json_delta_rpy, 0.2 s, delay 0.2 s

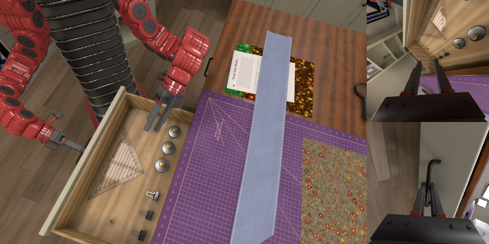R 511 -185 48, 55 56 -62, 43 44 78, 11. L 608 68 236, 37 -67 -64, 13 72 -68, 32. Camera 867 -2 848, -35 25 -90, 46 89 7

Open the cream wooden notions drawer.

{"right": {"position": {"x": 0.0, "y": -0.1, "z": 0.0}, "grip": 0.00}, "left": {"position": {"x": -2.1, "y": -2.6, "z": -1.4}}}
